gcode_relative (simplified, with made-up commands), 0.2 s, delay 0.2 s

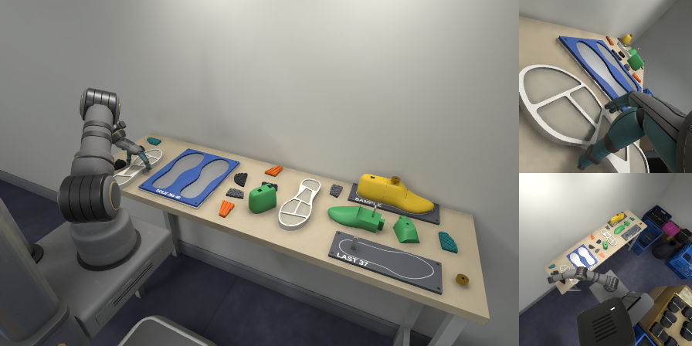R 428 268 22, 0 0 -100, 6 -100 0, 81, tips 13 -9 104, 18 86 105, 3 88 105. Base. Camera -259 -559 662, 75 35 -57, 43 -90 1

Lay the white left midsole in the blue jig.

G91 G1 X0.1 Y-0.1 Z-0.7 A0.0 B0.0 C0.0 S67.7
M100 (thumb) -0.1 10.3 0.2
M100 (index) 0.0 -11.8 -0.3
M100 (middle) 0.0 -11.0 0.0
